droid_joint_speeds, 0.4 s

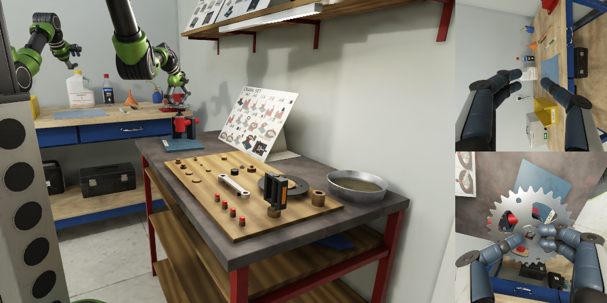R joints -18 26 77 -28 -72 -138, 668 -93 1040, 2 -3 -100, -91 40 -3, 21, tips 0 -20 129, 12 18 131, -12 19 131. L joints 20 8 124 0 -99 0, 611 414 1241, 90 33 -30, -29 -10 -95, 30, tips 0 24 145, 12 -23 146, -12 -23 146. Torso joints 802. Base. Camera -504 -705 1223, 91 29 -30, 31 -95 1

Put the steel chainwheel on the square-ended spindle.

[0.00, -0.01, -0.05, -0.01, 0.05, 0.03, 0.95, 0.000, 0.000, 0.000, 0.000, 0.000, 0.000, 0.000, 0.000, 0.000, 0.00, 0.00, 0.00, 0.00, 0.00, 0.00, 0.76, 0.000, 0.000, 0.000, 0.000, 0.000, 0.000, 0.000, 0.000, 0.000, 0.000, 0.000, 0.000, 0.000]
